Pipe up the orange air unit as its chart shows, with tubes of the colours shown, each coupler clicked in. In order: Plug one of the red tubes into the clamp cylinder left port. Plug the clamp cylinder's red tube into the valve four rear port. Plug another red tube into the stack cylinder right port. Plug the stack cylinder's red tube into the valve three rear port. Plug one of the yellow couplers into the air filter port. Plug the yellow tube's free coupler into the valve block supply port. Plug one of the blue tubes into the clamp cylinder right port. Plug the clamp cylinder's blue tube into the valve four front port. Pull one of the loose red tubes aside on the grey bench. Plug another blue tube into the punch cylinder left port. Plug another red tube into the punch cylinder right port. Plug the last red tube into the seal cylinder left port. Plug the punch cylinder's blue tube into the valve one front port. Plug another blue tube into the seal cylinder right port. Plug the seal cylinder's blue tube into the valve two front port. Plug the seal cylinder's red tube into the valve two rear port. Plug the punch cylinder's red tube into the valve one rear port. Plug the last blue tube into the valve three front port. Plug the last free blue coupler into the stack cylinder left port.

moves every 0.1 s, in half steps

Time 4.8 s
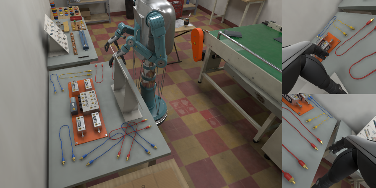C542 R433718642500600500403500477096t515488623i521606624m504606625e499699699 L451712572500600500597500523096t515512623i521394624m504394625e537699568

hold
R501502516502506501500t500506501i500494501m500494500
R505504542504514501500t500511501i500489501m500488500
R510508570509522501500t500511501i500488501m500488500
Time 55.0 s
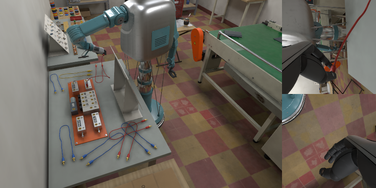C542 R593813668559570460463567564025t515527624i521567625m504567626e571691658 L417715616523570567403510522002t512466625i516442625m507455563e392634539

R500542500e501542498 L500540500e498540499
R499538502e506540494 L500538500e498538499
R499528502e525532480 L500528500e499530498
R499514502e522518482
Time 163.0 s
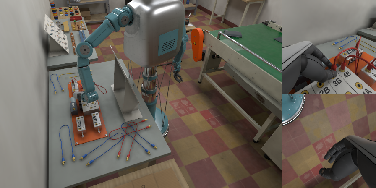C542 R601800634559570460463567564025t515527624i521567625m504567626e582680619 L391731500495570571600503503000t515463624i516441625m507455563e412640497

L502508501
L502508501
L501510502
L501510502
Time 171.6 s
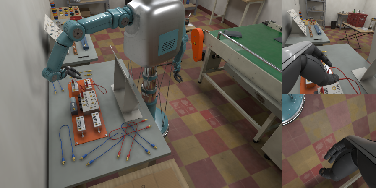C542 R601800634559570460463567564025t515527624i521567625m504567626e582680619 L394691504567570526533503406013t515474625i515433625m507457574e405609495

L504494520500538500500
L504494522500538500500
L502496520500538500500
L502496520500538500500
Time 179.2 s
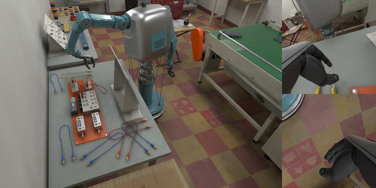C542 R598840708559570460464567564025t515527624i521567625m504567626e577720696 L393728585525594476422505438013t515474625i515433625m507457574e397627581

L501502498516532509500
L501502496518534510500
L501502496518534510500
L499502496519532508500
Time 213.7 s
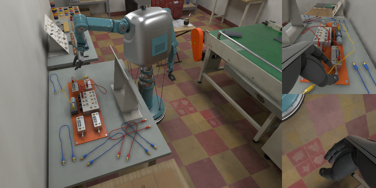C542 R597840691560570461463567564025t515527624i521567625m504567626e575720678 L364719569446576464434489575014t515474624i516433625m507456575e393628567

L514512502520494469500
L516514503520494469500
L516516503522492471500
L515518505522492471500
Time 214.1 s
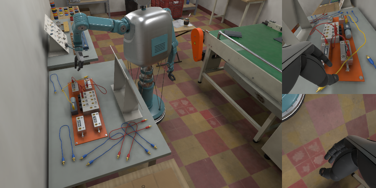C542 R597840690560570461463567564025t515527624i521567625m504567626e575720678 L368722570466591475429493570014t515474624i516433625m507456575e395625566

L515520505522494471500
L518520503523494472500
R499500502 L516520503523494472500
L513520504523494472500
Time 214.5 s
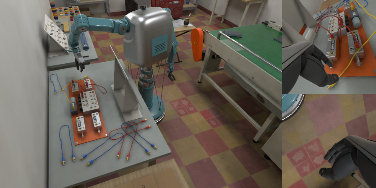C542 R597840691560570461463567564025t515527624i521567625m504567626e575720678 L372727572487599490425497566014t515474624i516433625m507456575e396627564

L511520504523492474500
L510520503523492474500
L508520502525494474500
L506518502525494474500
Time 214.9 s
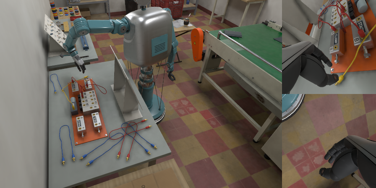C542 R597840691560570461463567564025t515527624i521567625m504567626e575720678 L375731573506600507421501561014t515474624i516433625m507456575e395632562

L506516502525494474500
L504516501525494474500
L502516501525494474500
L501516503527492475500
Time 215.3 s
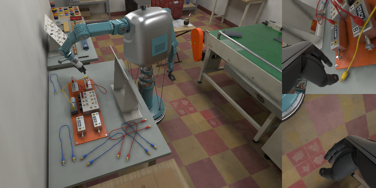C542 R597840691560570461463567564025t515527624i521567625m504567626e575720678 L376734574524594525419505558014t515474624i516433625m507456575e394640561

L499516502526492477500
L500516500524494476500
L503518503520496481500
L505518506514496488500
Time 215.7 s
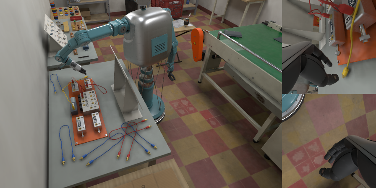C542 R597840691560570461463567564025t515527624i521567625m504567626e575720678 L377737575536584542417508556014t515474624i516433625m507456575e394652561

L503512503508498494500
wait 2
L500500500
hold
L501508503497498501500
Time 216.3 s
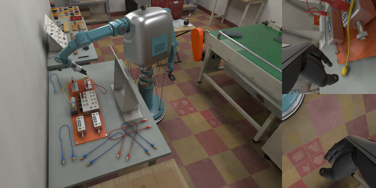C542 R597840691560570461463567564025t515527624i521567625m504567626e575720678 L377738576537582544417508555014t515474624i516433625m507456575e394655562

L503524503495498503500
L505536506495498503500
L506538508497498503500
L506534508497498501500
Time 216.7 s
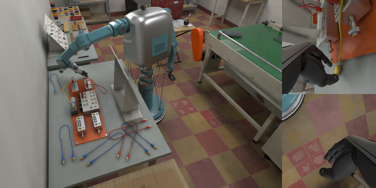C542 R597840691560570461463567564025t515527624i521567625m504567626e575720678 L378745577535584542416508554014t515474624i516433625m507456575e394659562

L503524503
L500516500t501495500i500504500
L500512500
L499510502t501495500i500504500
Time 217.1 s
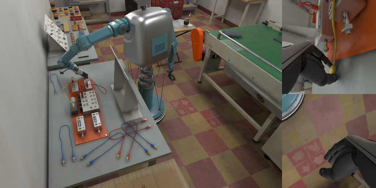C542 R597840691560570461463567564025t515527624i521567625m504567626e575720678 L378748577534584542416508553009t513471624i516436625m507456575e394662563

L502510501t502495500i500505500
Lt502495500
Lt503495500i500505500
Lt504494500i501505500
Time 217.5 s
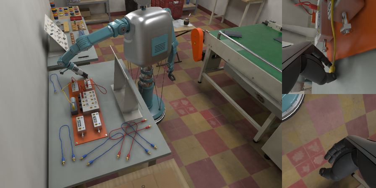C542 R597840691560570461463567564025t515527624i521567625m504567626e575720678 L378748577534584542416508553004t511468625i516441626m507456575e394662563

Lt504494500i501505500
L504504501t504495499i501504499m500500499
L502498501t505489496i502509496m500500497
L502484501t505483494i502515494
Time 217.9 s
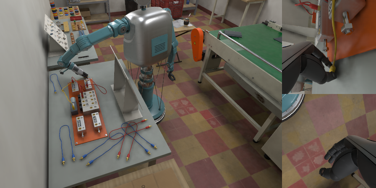C542 R597840691560570461463567564025t515527624i521567625m504567626e575720678 L378747577535584542416508553002t513466624i517443625m507456573e394662563

L502466501t504486495i502513495m500500497
L502452501t502492498i501508497m500500497
L500444500t501494499i501507498m500500497
L500448500m500500497
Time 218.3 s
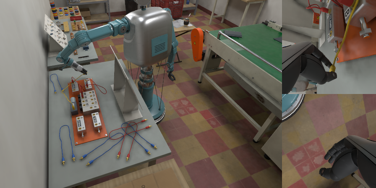C542 R597840691560570461463567564025t515527624i521567625m504567626e575720678 L378737577534584541416508553002t513467624i516442625m507456569e394653561

L500458500t501493498m500500497
L500474500i501506498m500500497
hold
Lm500500497
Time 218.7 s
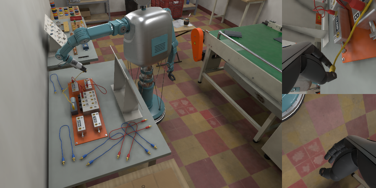C542 R597840691560570461463567564025t515527624i521567625m504567626e575720678 L379733577535584541416508553002t513467624i516442625m507456566e394647561

hold
hold
L490486499492500506500
L480472498484500512500
L469458499476502518500
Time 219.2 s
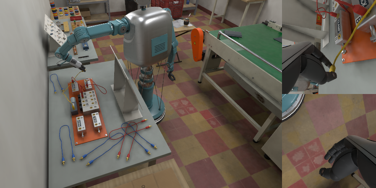C542 R597840691560570461463567564025t515527624i521567625m504567626e575720678 L376730577531588537416508553002t513466624i516442625m507456564e394645561

L463452497473502521500
L460448494470502522500
L459450489468502522500
L460454486468502522500
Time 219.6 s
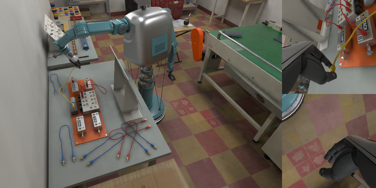C542 R597840691560570461463567564025t515527624i521567625m504567626e575720678 L368720575517597516415506553002t513466624i516442626m507456564e394637562

L460456479468502523500
L463460472468504523500
L465464464470504522500
L469470459470502522500
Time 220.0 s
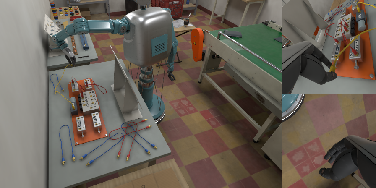C542 R597840691560570461463567564025t515527624i521567625m504567626e575720678 L359712568501600494416504553002t513466624i516442626m507456564e395631563

L470474455470502524500t500493498i501507497
L473478452468502523500
L476482449468502523500
L479486445468502523500
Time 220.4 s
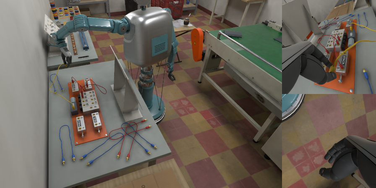C542 R597840691560570461463567564025t515527624i521567625m504567626e575720678 L353707557484595472416502554002t512466624i516442625m507456564e395626565

L482488442470502524500
L487490441470502522500
L489492440468502522500
L492494439468502523500
